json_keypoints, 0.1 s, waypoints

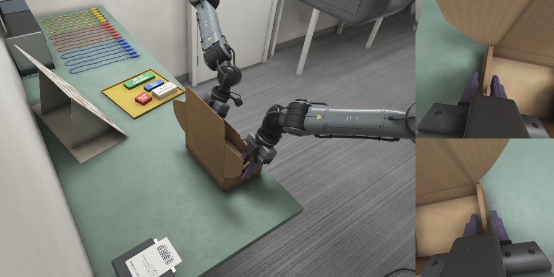R 447 -88 883, 50 5 -86, 1 -100 -6, 28. L 447 142 880, 50 -5 -86, 0 -100 5, 28. Base. Camera 891 580 1622, -41 -59 -70, -84 54 3
{"right": {"points": [386.5, -94.4, 986.7, 446.8, -64.2, 884.5, 447.0, -112.4, 881.8]}, "left": {"points": [387.4, 147.7, 983.7, 447.5, 118.1, 881.2, 447.4, 166.2, 878.6]}, "base": [0.0, 0.0, 0.000]}

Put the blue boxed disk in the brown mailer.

{"right": {"points": [375.8, -108.8, 1020.5, 433.6, -59.4, 920.9, 433.8, -131.0, 911.7]}, "left": {"points": [377.3, 161.5, 1018.1, 435.1, 118.3, 917.7, 435.5, 178.0, 910.2]}}
